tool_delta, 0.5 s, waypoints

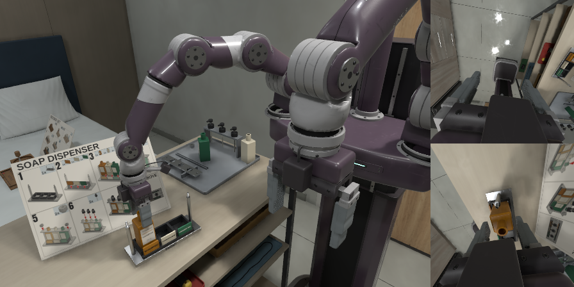R -234 560 661, -1 100 0, -61 0 79, 59. L 122 309 347, 0 100 0, -69 0 73, 94. Base. Camera 692, -2 45 89, 100 4 0

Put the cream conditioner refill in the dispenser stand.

R409526467501500501500 L500500500500500500500 B500500500
